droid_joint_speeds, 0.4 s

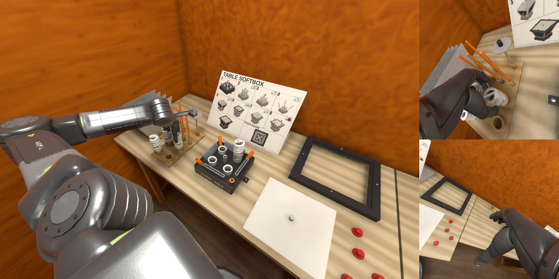R joints 101 59 -52 119 -96 108 -125, 391 -256 1213, 0 0 -100, 100 0 0, 96, tips 15 -12 123, 21 106 124, 4 106 125, -13 107 122, -28 104 102. L joints 111 106 -119 119 43 -71 77, 320 564 910, 0 0 -100, -58 -81 0, 54, tips 15 -12 125, 24 -81 126, 6 -81 125, -10 -40 66, -22 -40 60. Torso joints 301. Base. Head 46 42. Camera 64 62 1397, 49 53 -69, 72 -69 -2

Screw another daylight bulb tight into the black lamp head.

[0.00, 0.00, 0.00, 0.00, 0.00, 0.00, 0.00, 0.00, 0.000, 0.000, 0.000, 0.000, 0.000, 0.000, 0.000, 0.000, 0.000, 0.000, 0.000, 0.000, 0.000, 0.000, 0.000, 0.00, -0.01, -0.01, -0.01, 0.00, 0.00, 0.01, 0.44, 0.000, 0.000, 0.000, 0.000, 0.000, 0.000, 0.000, 0.000, 0.000, 0.000, 0.000, 0.000, 0.000, 0.000, 0.000, 0.000, 0.000, 0.000, 0.000, 0.00, 0.00]
